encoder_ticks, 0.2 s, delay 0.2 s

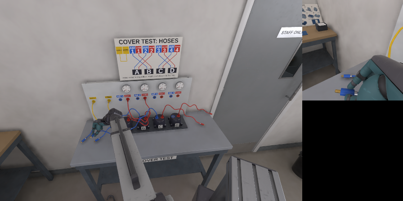R joints 42 84 86 45 -65 -23, 607 -296 984, 16 55 -82, 94 -34 -4, 0, tips 12 36 122, 17 57 121, 7 32 70, -7 29 63, -17 29 68. Torso joints 699. Base. Head -64 35. Camera -8 90 1696, 35 -74 -58, -90 -43 0
2530,3009,86,2562,1306,1790,0,12,36,122,17,57,121,7,32,70,-7,29,63,-17,29,68,699,0,0,2048,1316,2449

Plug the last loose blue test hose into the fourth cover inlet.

2500,2977,91,2567,1349,1777,0,19,63,109,21,34,112,7,33,71,-8,29,64,-15,29,68,699,0,0,2048,1316,2449
